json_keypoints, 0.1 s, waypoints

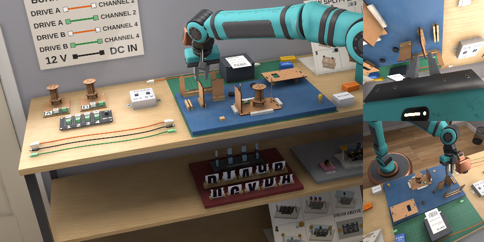R 525 595 135, 36 13 -92, -33 94 0, 22. Camera -995 382 808, 86 17 -48, 15 -99 -8
{"arm": {"points": [481.4, 579.8, 246.1, 531.9, 575.2, 135.2, 517.8, 615.2, 135.3]}}

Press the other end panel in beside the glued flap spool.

{"arm": {"points": [481.5, 578.2, 245.1, 532.2, 574.8, 134.4, 517.8, 614.6, 134.7]}}
